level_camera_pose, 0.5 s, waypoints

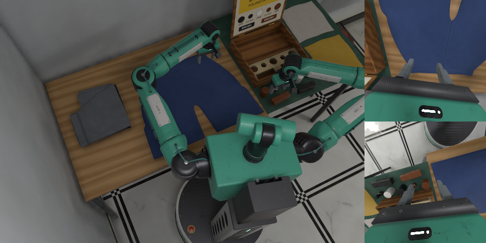R 500 1366 793, 0 100 0, -94 0 -35, 62. L 155 1370 962, 1 100 -1, -95 1 -31, 62. Base. Camera 1559, 2 91 41, 100 -3 0
R625842448500600500406500465062 L539842490501600499405501469062 B500500500

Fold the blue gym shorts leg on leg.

R617854445500600500410500456051 L541854513501600501408501462051
